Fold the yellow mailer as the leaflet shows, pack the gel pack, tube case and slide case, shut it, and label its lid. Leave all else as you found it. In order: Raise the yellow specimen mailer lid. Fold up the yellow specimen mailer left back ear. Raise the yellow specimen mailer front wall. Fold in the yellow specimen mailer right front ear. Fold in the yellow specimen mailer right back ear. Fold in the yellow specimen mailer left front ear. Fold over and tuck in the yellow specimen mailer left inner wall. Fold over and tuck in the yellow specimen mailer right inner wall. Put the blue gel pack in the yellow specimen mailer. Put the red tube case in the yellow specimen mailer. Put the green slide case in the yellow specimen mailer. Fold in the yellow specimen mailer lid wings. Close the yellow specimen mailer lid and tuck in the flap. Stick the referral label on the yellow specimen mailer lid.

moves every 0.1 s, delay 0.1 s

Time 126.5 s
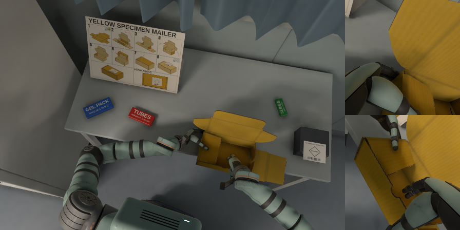C570 R560800300501599487496513599080t513490603i518588604m504586607e612753229 L536803332592532477494453412080t514507603i517413605m503412605e422782309

R482475509502478500500t500503501i500496501m500502499 Lt496497500
R478482513504472501500t500508502i500493502m500499500 Lt497497500
R475485514504469501500t500502501i500501500m500501500
R475486514504469501500t500506501i500499500m500499500e490506521 Lt496496500
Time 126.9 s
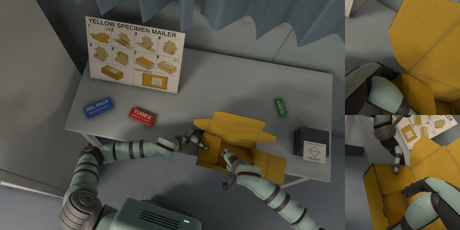C570 R553789304504600491465510593078t513494605i518584606m504587606e612749235 L536803332592532477495453412080t514508602i517412605m503413605e422782309

R475487514504469501500t500499499i500501499m500499499 Lm500501500
R475488514505469501500t500501500m500499500 L498500499500500500500
R476490514505470501500t500510502i500496501m500496501 Lt497497501i500501501
R477496512504470500500t500501500i500502499m500496500 Lt500498501
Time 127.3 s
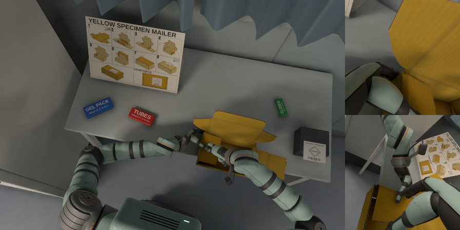C570 R541783312505600501422503563074t513497605i518581607m504586605e606750248 L536803332592531477494453412080t514507602i517412604m503412605e422782309

R478512509504473500500t500499499 Lt499497501
R481528506504478501500i500504498m500497499 Lt499497500
R488534503502485501500t500498499m500498500 Lt495496500
R494532500501492500500i500503498 L498500499
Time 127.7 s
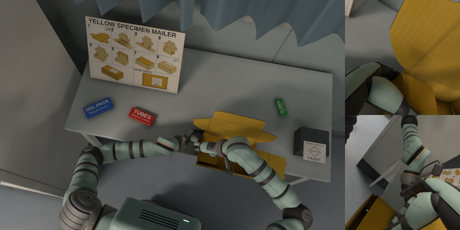C570 R532788316503600507406501533069t513499605i517579607m504581605e600756253 L536803332592531477494452412080t515508603i517413605m504412605e422782309

R497519499i500503498
Rt500505501i500504499m500498500
Rt500515501i500498501m500495500 Lt497497500
R500499499t501525499i500490501m500491499 Lt496497501
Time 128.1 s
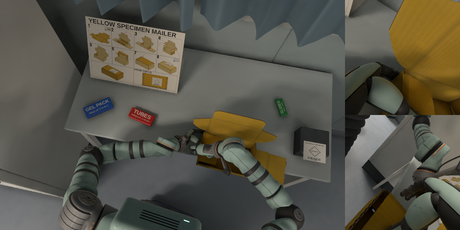C570 R531797316502600508403500526068t513499605i517579607m504580605e597761253 L536803332592531477494453412080t514507602i518413605m504412605e422782309

Rt501526498i500488501m500492499 Lt498497501
Rt501517498i500490500m500495500 Lt497497500
Rt500479499i500508498m500507501 Lt498497500
Rt499470499 Lt499499500
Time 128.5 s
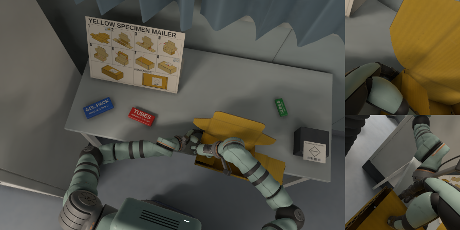C570 R531797316503600508403500526035t514522605i517569608m504571605e598761253 L536803332592532477494453412080t512505603i518413605m504413605e422782309

Rt499467497i500511498 Lt502499500
Rt500489498 Lt497498500m499501500
Rt500502500 Lt497498500
Rt500507501
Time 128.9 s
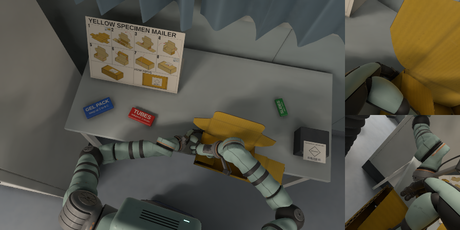C570 R531798316502600508403500526075t513492603i517579606m504579606e597761253 L536803332592532477495453412080t514507602i518413605m503413605e421782309

hold
Ri500501500 Lt498497501
R499501499t500502501 Lt497497501
R499505499501502501500t500509501i500496501m500498500
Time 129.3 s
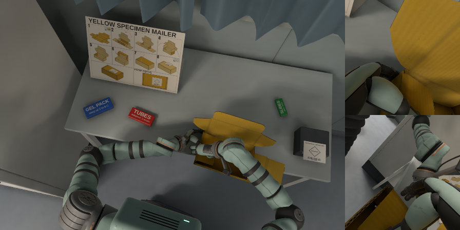C570 R531798316502600508403500526069t513498604i517580606m504579606e597761253 L536803332592532477495453412080t514507603i518413605m503413605e421782309

R500507498t500503500i500498500e497511494
R500507498500502501500t500503500i500497500m500495500 Lt497498500
R499508498500503501500t500502499
R499508498501503501500t501504500i500497500m500495500 Lt499499500m501500500
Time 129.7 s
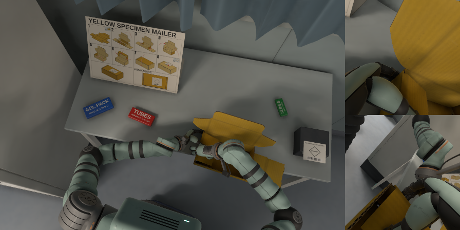C570 R531801316501600508404499529062t512502605i517578606m504576606e597765250 L536803332592532477495453412079t511505603i518413605m503413605e421782308

R499508498501502502500t501504500m500495500 Lt503500500
R499507499501501502500t501500500i500497499 Lt499499500
R499507499501501502500i500492499m500495499 Lt500499500m500499500
R499506499501501502500t501506500i500499500m500499499 Lt501503501
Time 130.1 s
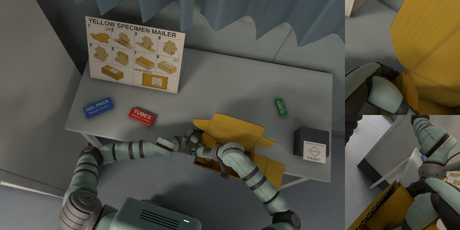C570 R530805316499600510405496532055t512505604i517574605m504571606e596768248 L536803332592532477495453412079t512504603i518413605m504413605e421782308

R499505500501500502500t501508500m500499499 Lt504505501
R498505500501500503500t501510500i500500501m500498500 Lt500504500
R498504499t501508500m500497500 Lt499502499
R498502499500500502500i500497500m500497500 Lt496501498
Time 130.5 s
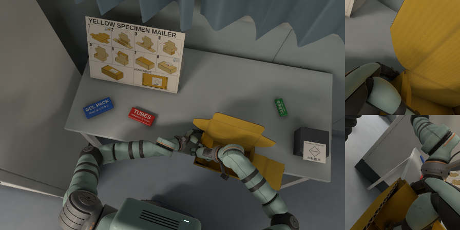C570 R530808316496599511406492532047t512511604i517572606m504568605e595771246 L536803332592532477495453412080t515509604i518413605m504412605e421782309

R497500500t501505500i500497500m500497500
R497499500501501501500t501505499i500497499m500497500
R498499500t501505499i500497499m500497500
R498499500500501500500t500505500i500497500m500496500 Lt499498500
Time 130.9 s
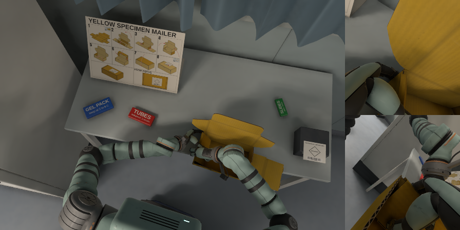C570 R529808316494599511406491533040t513515604i517569606m504566605e595771246 L536803332592532477495453412080t512509602i518413605m504412605e421782309

R498499500500501500500t500506500i500496500m500495500 Lt499497501
R498499500500501501500t500507500i500496500 Lt501498502
R498499500501501501500t500509498i500495499m500494499
R498499500501501501500t501510498i500494499m500493499 Lt502499501
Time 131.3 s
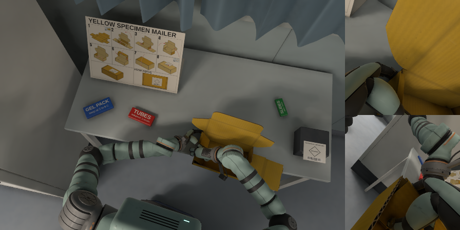C570 R529808317493599511406490534034t513517604i517565605m504563605e594772246 L536803332592532477495453412080t511508603i518413605m504412605e421782308

R498499500t501510498i500494499m500493499
R498499500500502500500t501509498i500494499m500492498 Lt501498500
R498498500t501509498i500494499m500492498
R498498500500501501500t500510498i500494499m500492498
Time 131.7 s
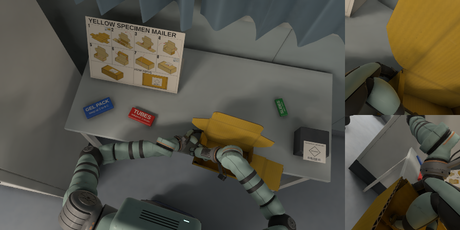C570 R528808317493599512407489536022t513524603i517559604m504559605e594772246 L536803332592532477495453412080t513507604i518413605m504412605e421782308

R498499500t500509498i500495499m500493498
R498499500501501501500t500510497i500494499m500492498 Lt499499500
Rt501510497i500494499m500492498
R499497499t501510497i500494499 Lt499498500
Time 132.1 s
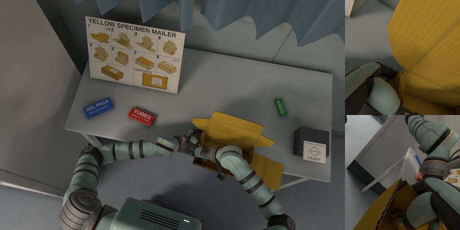C570 R527808317492599513408487537012t513530602i517554604m504554604e593773246 L536803332592532477495453412080t514506604i518413605m504412605e421782308

Rt501512496i500493498m500492498
Rt501513496i500493498m500491498
R500497499t501514495i500492498m500491497
Rt501515494i500492497m500490496 Lt498500500
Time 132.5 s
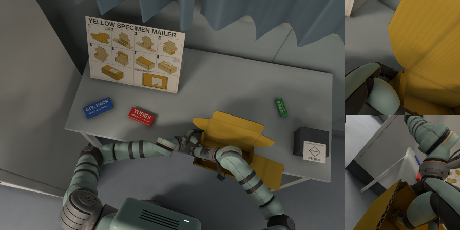C570 R527808317492599513408487537007t513532602i517551604m503552604e593773245 L536803332592532477495453412079t514504604i518413605m504412605e421782309

Rt501516494i500491497m501490496
Rt502517493i500490497m501489496
Rt502518492i499490496 Lt497499500
Rt502519491i499488496m500487495
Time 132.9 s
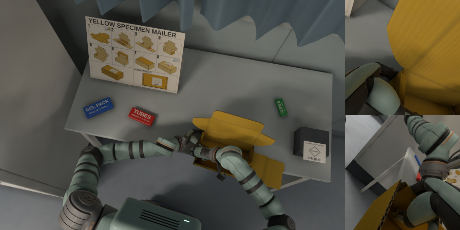C570 R527808317491599513408487537004t513533603i518550604m504551605e594773245 L536803332592532477495453412080t514505604i518413605m504412605e422782309

Rt502521490i499487495m500487494
Lt497499500
hold
Rt502519492i500490496 L499500499t497499500
R500499499t501516494i500492497m500489495 L499502499
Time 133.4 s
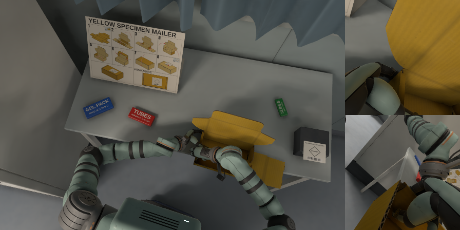C570 R527808317491599513408487537004t513533603i517549604m504550605e594773246 L536803332592532477495453412079t514505604i518413605m504412605e422782309

R500500500t501513495i500494498m500490496 L499505499
R499500500t501512496i499495498 L499507500t496499500
R499501500t501511496i499496498m500491496 L499507500
R500501500t501511496i499497499 L499506501t491498500
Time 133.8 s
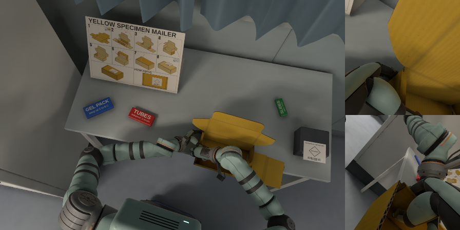C570 R527808317492599513408487537005t513532604i518549604m504550605e593773246 L536805332592532477495452412080t518506604i518413605m504412605e422782308

Rt501511496 L499505501
Rt501510496i500498499 Lt489497500
Rm500492496 Lt488496500
Lt487496500
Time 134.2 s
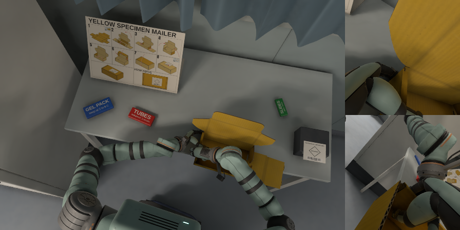C570 R527808317491599513408487537005t513532604i517549604m504549605e593773246 L536805332592532477495452412080t520507603i518413605m504412605e422782308

Lt486496500
Rt501509497m500492497 Lt486496499
R500500500i500498500 L499506501t485496499
L499508501t485495499
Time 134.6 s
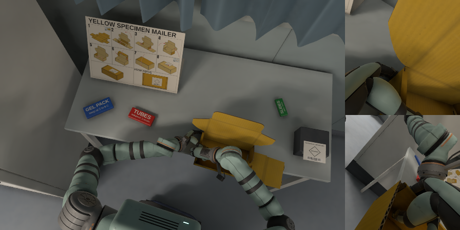C570 R527808317491599513408487537005t513531603i517549604m503550605e593773246 L536805332592533477495452413080t517507603i518413605m504412605e422782308

hold
L498507500t486495500
Lt487496500
Lt487496500
hold
Lt486495500
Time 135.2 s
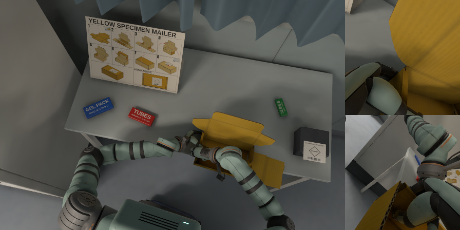C570 R527808317491599513408487537005t512531604i517549604m503549605e593773246 L536806332592533477495451413080t521508603i518413605m504412605e422782308

Lt486495500
L499508501
L499509501t483495500
L499510500t486496500
Lt482494500
Lt486494501
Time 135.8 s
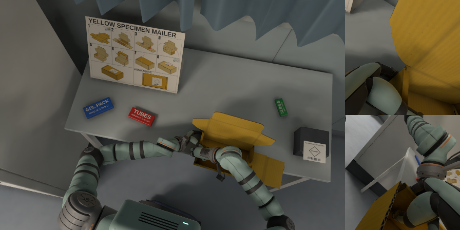C570 R527808317492599513408487537005t512531604i517549604m503549605e593773246 L536806332592533477495451413080t522509602i518413605m504412605e422782308

Lt481494501
Lt485495501
Lt481493501
hold
hold
